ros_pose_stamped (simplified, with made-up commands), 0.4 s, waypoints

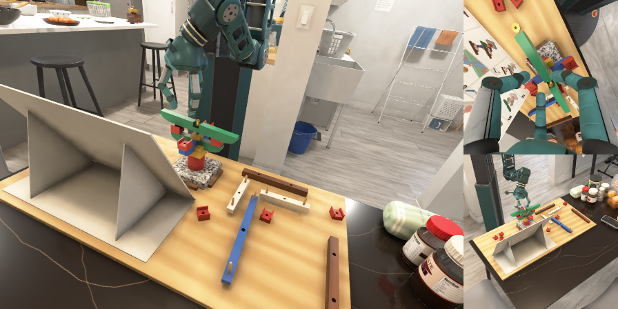R 185 -236 221, 0 0 -100, 41 91 0, 43, tips 0 -30 152, 26 15 153, -25 15 153. Base. Camera 732 -406 444, -72 43 -54, 44 89 12
pose: {position: {x: 0.1847, y: -0.2356, z: 0.2212}, orientation: {x: -0.209, y: -0.978, z: 0.000, w: 0.001}}
gripper: {position: 0.0428}
thumb: {thumb_x: 0.0000, thumb_y: -0.0296, thumb_z: 0.1525}
index: {index_x: 0.0261, index_y: 0.0151, index_z: 0.1529}
middle: {middle_x: -0.0254, middle_y: 0.0147, middle_z: 0.1528}
base: {forward: 0.0000, left: 0.0000, turn_left: 0.000}

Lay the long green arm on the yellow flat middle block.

pose: {position: {x: 0.1842, y: -0.2341, z: 0.1794}, orientation: {x: -0.209, y: -0.978, z: 0.001, w: 0.000}}
gripper: {position: 0.0435}
thumb: {thumb_x: 0.0000, thumb_y: -0.0293, thumb_z: 0.1524}
index: {index_x: 0.0260, index_y: 0.0150, index_z: 0.1530}
middle: {middle_x: -0.0258, middle_y: 0.0147, middle_z: 0.1529}
base: {forward: -0.0003, left: 0.0000, turn_left: 0.000}
